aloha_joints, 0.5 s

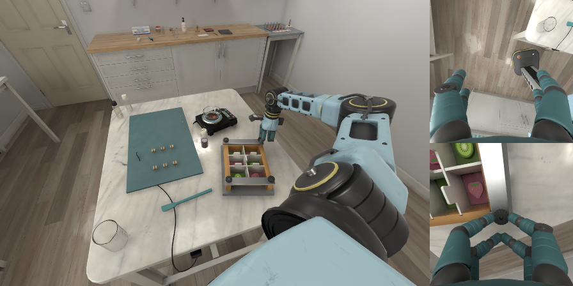R joints 29 86 -49 71 -87 71 -147, 373 -621 94, 0 0 -100, 64 -77 0, 19, tips 19 -17 130, 19 17 131, -19 5 126, -19 -6 126. L joints 169 69 -135 103 120 -115 109, 359 370 475, 0 0 -100, -19 -98 0, 112, tips 19 66 131, 19 -66 131, -19 -66 131, -19 66 131. Torso joints 813. Base. Head -43 46. Camera 112 -56 655, 51 -48 -71, -68 -73 0
[2.955, 1.201, -2.355, 1.792, 2.102, -2.010, 1.905, 1.00, 0.019, 0.066, 0.131, 0.019, -0.066, 0.131, -0.019, -0.066, 0.131, -0.019, 0.066, 0.131, 0.511, 1.503, -0.850, 1.233, -1.514, 1.234, -2.564, 0.17, 0.019, -0.017, 0.130, 0.019, 0.017, 0.131, -0.019, 0.005, 0.126, -0.019, -0.006, 0.126, 0.813, 0.000, 0.000, 0.000, -0.750, 0.795]

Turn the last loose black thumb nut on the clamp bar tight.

[2.955, 1.202, -2.355, 1.792, 2.101, -2.011, 1.904, 1.00, 0.019, 0.066, 0.131, 0.019, -0.066, 0.131, -0.019, -0.066, 0.131, -0.019, 0.066, 0.131, 0.482, 1.547, -0.858, 1.325, -1.495, 1.205, -1.644, 0.04, 0.018, 0.002, 0.122, 0.019, -0.015, 0.115, -0.019, -0.013, 0.116, -0.019, 0.011, 0.117, 0.813, 0.000, 0.000, 0.000, -0.750, 0.794]
